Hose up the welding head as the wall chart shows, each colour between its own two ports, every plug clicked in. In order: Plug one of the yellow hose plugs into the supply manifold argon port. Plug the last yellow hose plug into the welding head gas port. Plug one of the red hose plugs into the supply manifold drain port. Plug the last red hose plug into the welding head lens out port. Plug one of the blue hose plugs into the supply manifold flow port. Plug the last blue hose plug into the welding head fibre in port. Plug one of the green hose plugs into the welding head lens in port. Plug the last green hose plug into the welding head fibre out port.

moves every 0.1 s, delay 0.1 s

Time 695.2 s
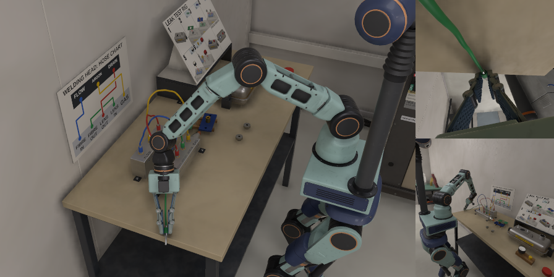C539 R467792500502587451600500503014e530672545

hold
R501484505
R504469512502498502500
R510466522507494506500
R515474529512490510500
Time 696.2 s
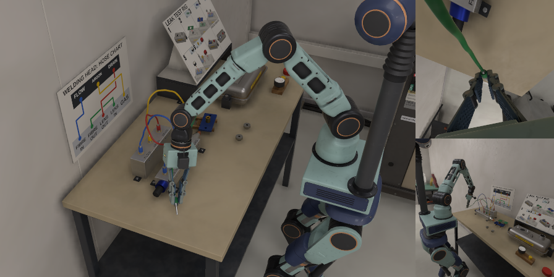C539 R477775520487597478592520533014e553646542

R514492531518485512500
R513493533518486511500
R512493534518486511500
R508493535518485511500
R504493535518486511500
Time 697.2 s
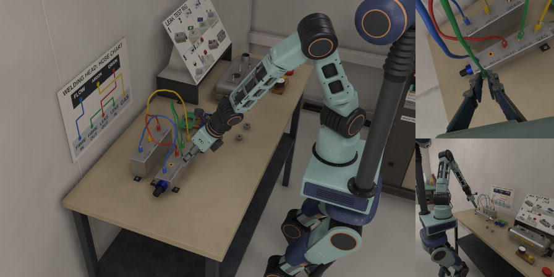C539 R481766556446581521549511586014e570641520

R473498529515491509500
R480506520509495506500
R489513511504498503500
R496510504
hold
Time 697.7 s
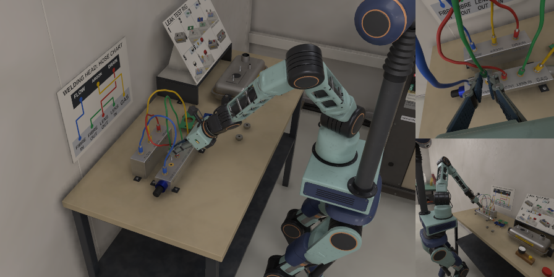C539 R471769566435570528538499592014e560653509

R500500500
hold
hold
hold
hold
R500505500
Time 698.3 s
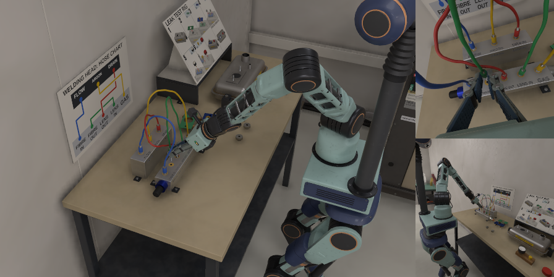C539 R471769566435570528538499592014e560653509

R500509499
R500510499
R500509500
R500510501
R500513500
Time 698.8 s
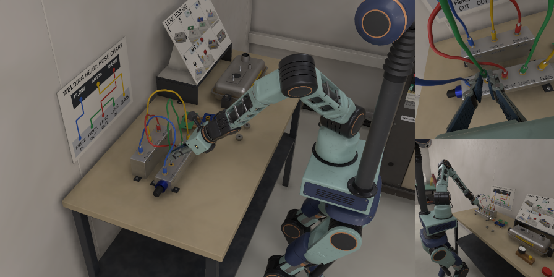C539 R471773566435570528538499592014e556657507

R500515500
R500516500
R500518500
R501518500
R500518500
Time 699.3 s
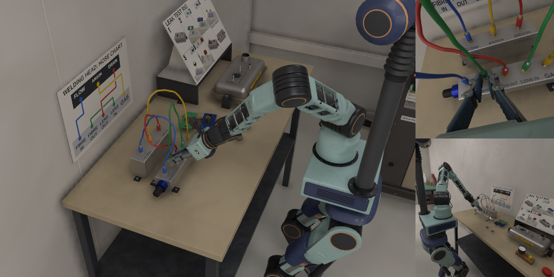C539 R471779566433568528538500592014e552663503

R500512501
hold
hold
hold
hold
R500502500e501498502
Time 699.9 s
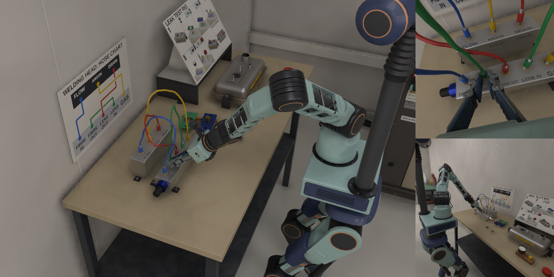C539 R471781566433569528538500592014e551664503

R500499500e503495503
R500498500e502495504
Re501497502
hold
hold
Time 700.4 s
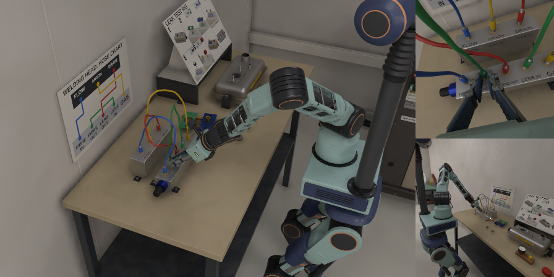C539 R471781566435571527538499592014e552663504

R501498500500500500518
hold
hold
hold
R500501500
hold
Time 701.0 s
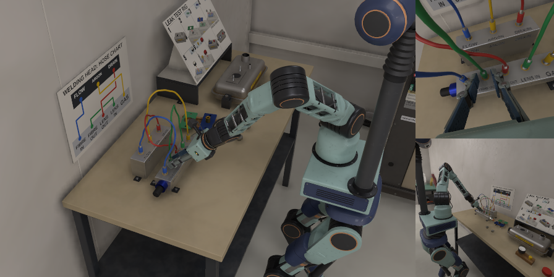C539 R471780566435571527538499592032e552662504

R505495498
R515485494
R525477488497499499500
R531476485493498496500
R527481480495499497538
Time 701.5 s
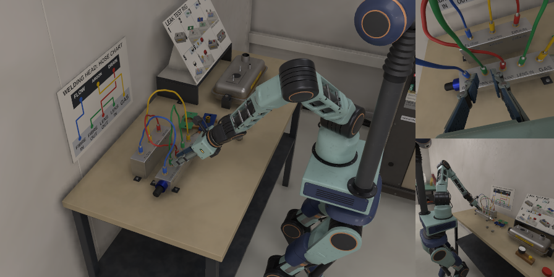C539 R479773562435572525537502593032e564650510

R517488471503501501500
R511492465507502503500
R510493466
R508495477
R504499489
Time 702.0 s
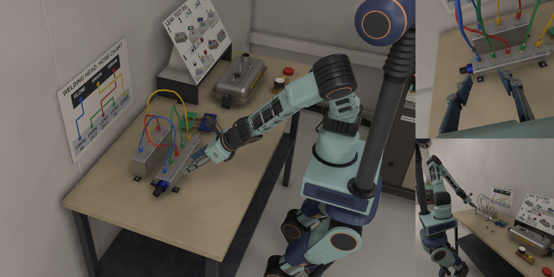C539 R488767547435571527538500592070e582650496

hold
hold
R500500500
hold
hold
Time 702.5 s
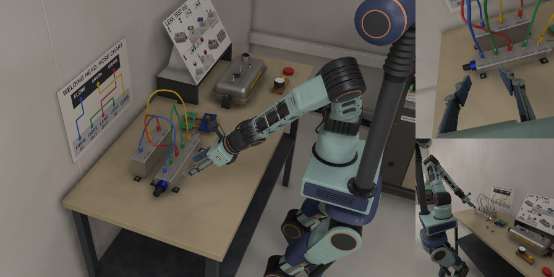C539 R488767545435571527538499592070e582651495

hold
hold
hold
hold
hold
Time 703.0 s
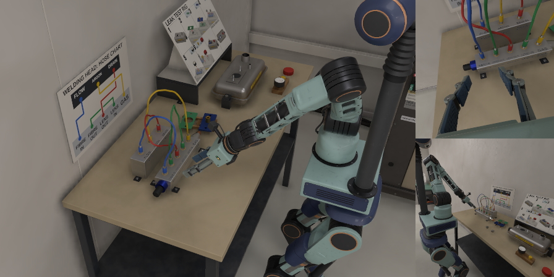C539 R488767545435571527538499592070e582651495

done
